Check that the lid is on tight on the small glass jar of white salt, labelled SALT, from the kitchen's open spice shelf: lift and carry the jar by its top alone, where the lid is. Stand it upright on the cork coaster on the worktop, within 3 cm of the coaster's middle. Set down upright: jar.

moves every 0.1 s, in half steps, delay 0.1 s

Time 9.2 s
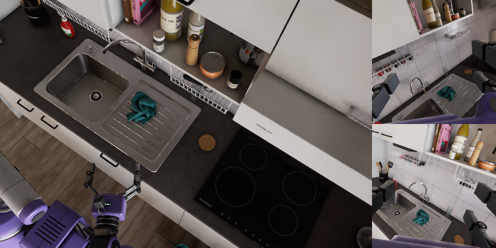C565 R463750328504507600600499497128e488817232 L349749398592507539539508408128e255819388

hold
Re507502512
Re517508529
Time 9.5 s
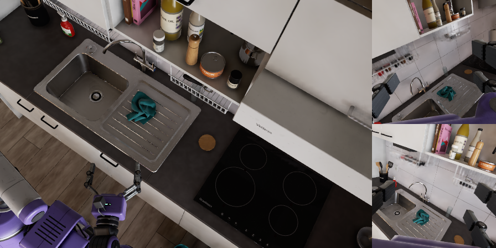C565 R463750328504507600600499496128e488817232 L349749398592507539539508408128e255819388

Re522506541
Re524508545
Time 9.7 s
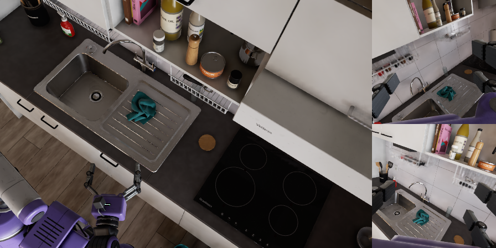C565 R463750327504507600600499496128e490818235 L349749398592507539539508408128e255819388

Re524506549
Re522504549
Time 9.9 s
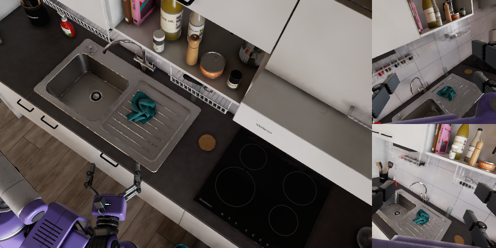C565 R463750327504507600600499497128e492819240 L350750398592507539539508408128e255819388

Re520502547
Re520502551
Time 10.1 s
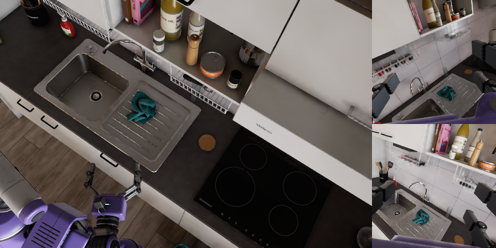C565 R463749327504507600600499497128e495820245 L349749398592507539539508408128e255819388

Re521502555
Re519498555
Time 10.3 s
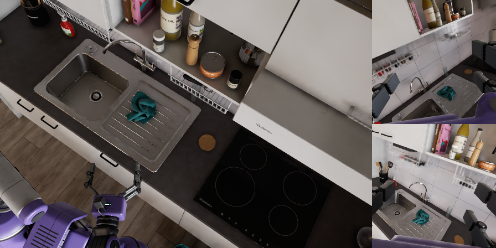C565 R463750327504507600600499497128e497820251 L349749398592507539539508408128e255819388

Re517494555
Re517496559
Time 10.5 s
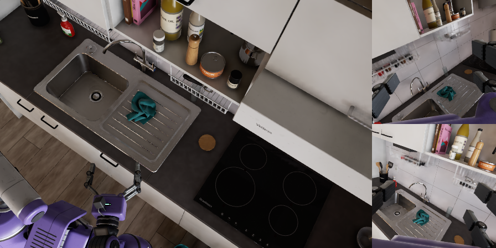C565 R463750327504507600600499496128e500820260 L350750398592507539539508408128e255819388

Re515494561
R500500500500500500460e513490561
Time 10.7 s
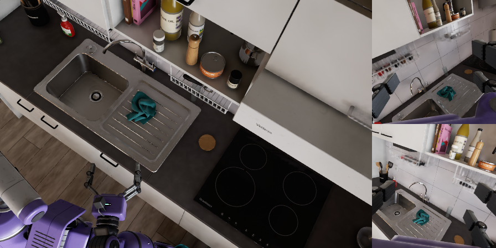C565 R463750327503507600600499497128e501820263 L349749398592507539539508408128e255819388

R502498508498502500460e510488544
R503496518498502500460e505488518
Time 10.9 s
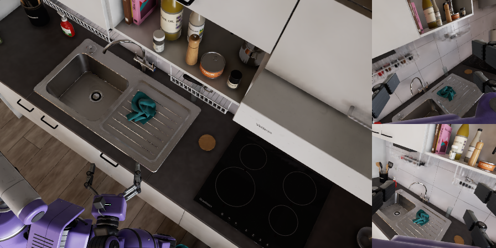C565 R463750328504507600600499496128e502819270 L350750398592507539539508408128e255819388

R506490534496504498460
R511484556494506496460
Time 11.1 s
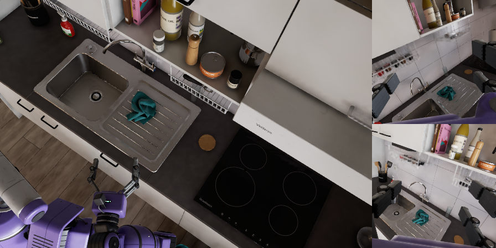C565 R464749330505508600600498496104e503818273 L350750398592507539539508408128e255819388

R516478577492508494466
R518474591490510494500
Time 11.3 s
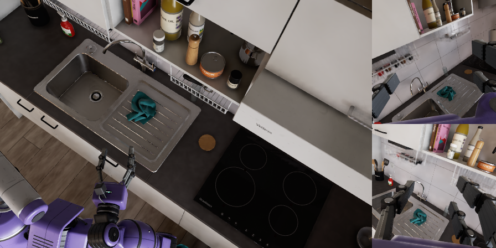C565 R465747337507511599600497493070e503814271 L349749398592507539539508408128e255819388

R519472597490512494500e497422478
R519470599490512494500e493410486
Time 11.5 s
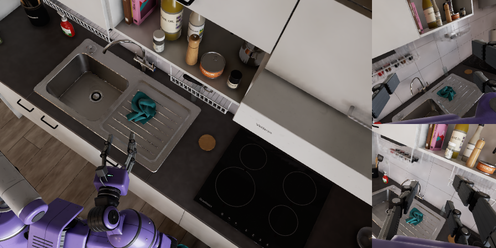C565 R467744348512516598599494489061e503807268 L350749398592507539539508408128e255819388

R517472595492510494500e490410500
R516474587492508496500e489416515
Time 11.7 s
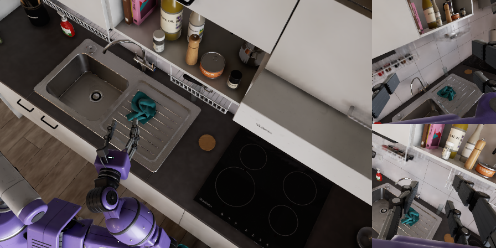C565 R469741359516520597599491485061e502796267 L349749398592507539539508408128e254819388

R518472583492508498500
R518470581490508498500
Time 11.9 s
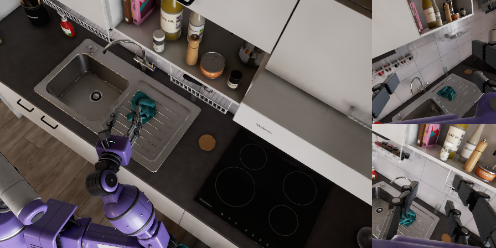C565 R471738368520524595598490482061e501787268 L349749398592507540539508408128e254819387

R518470585488508499500
R516466591488508499500
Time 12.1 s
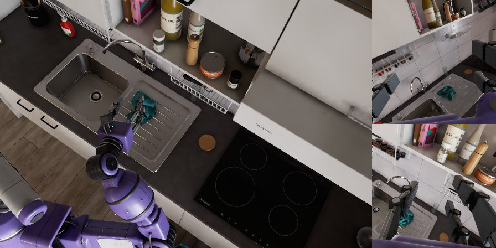C565 R473735377523528593597488480061e500780275 L350749398592507540539508408128e254819387

R517464597486508497500
R515462597484510497500
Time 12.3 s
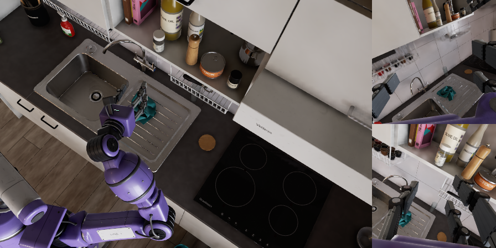C565 R475731387526533591596487477061e499775288 L350750398592507540539508408128e254819387

R515462597484510499500
R517462597484508499500
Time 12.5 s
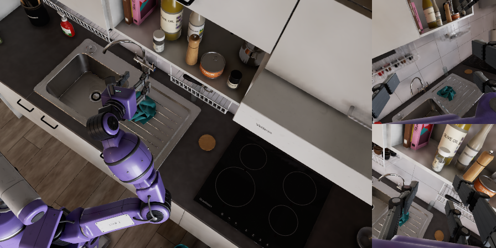C565 R477727398529539587595484475061e496769300 L350749398592507540539508408128e254819387

R523466597484508499500
R529472597484510501500
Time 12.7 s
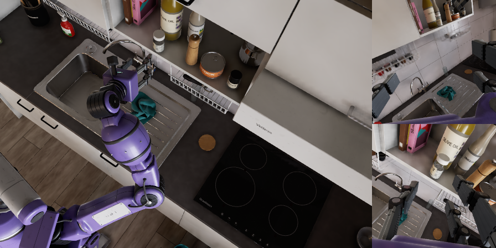C565 R479723409532545583595482474061e491763311 L349749398592507540539508408128e254819387

R531478597486510501500
R530488589490508498500
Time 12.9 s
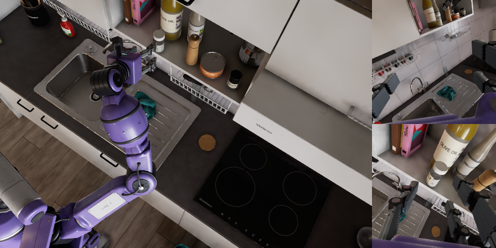C565 R483720422535553578594481471061e480754325 L350749398592507540539508408128e254819387

R530494577492506498500
R527498553496504498500
